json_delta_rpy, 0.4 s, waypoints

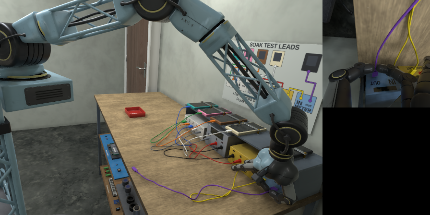R 524 -734 36, 29 5 -95, 32 93 15, 2, tips 0 -16 157, 30 124 158, 0 9 160, -30 121 161. Base. Camera -139 -821 489, 71 63 -32, 68 -73 7

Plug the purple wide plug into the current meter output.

{"arm": {"position": {"x": 7.9, "y": -2.3, "z": 0.2}, "rotation": {"roll": 0.0, "pitch": 0.1, "yaw": 0.1}, "thumb": {"thumb_x": 0.0, "thumb_y": 8.0, "thumb_z": -3.2}, "index": {"index_x": 0.0, "index_y": -13.1, "index_z": 10.3}, "middle": {"middle_x": 0.0, "middle_y": -10.8, "middle_z": -5.8}, "ring": {"ring_x": 0.0, "ring_y": -10.5, "ring_z": 8.4}}, "base": {"forward": 0.1, "left": 0.0, "turn_left": 0.0}}
